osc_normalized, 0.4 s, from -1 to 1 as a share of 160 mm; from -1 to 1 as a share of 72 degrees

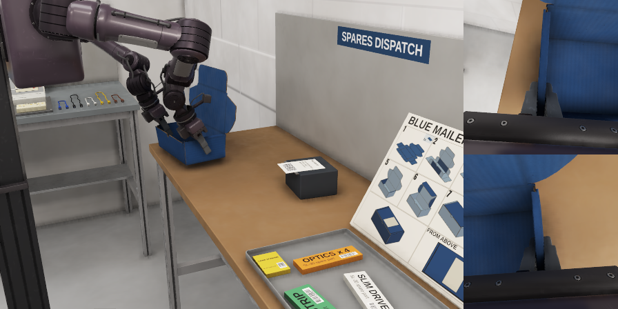R 488 -54 905, 45 -2 -89, 0 -100 2, 9. L 453 186 906, 44 -1 -90, -1 -100 1, 9. Base. Camera -153 -1481 1447, 43 84 -34, 88 -47 -3

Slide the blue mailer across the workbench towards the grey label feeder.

[0.004, -0.036, -0.004, 0.004, 0.001, 0.000, 0.89, 0.003, -0.036, 0.007, 0.004, 0.001, 0.000, 0.93, 0.076, -0.561, -0.097]
